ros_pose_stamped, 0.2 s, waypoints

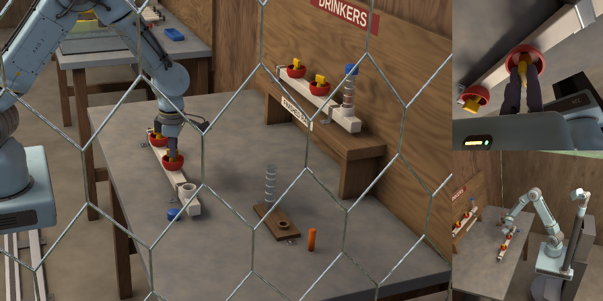R 494 -55 90, 1 -1 -100, -46 -89 0, 9. Base. Camera 151 -1421 787, 30 84 -44, 94 -33 1
pose: {position: {x: 0.4937, y: -0.0555, z: 0.0901}, orientation: {x: 0.971, y: -0.239, z: 0.006, w: 0.003}}
gripper: {position: 0.0089}
base: {forward: 0.0000, left: 0.0000, turn_left: 0.000}

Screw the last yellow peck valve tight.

pose: {position: {x: 0.4927, y: -0.0554, z: 0.0902}, orientation: {x: 0.971, y: -0.240, z: 0.005, w: 0.002}}
gripper: {position: 0.0063}
base: {forward: 0.0000, left: -0.0001, turn_left: 0.000}
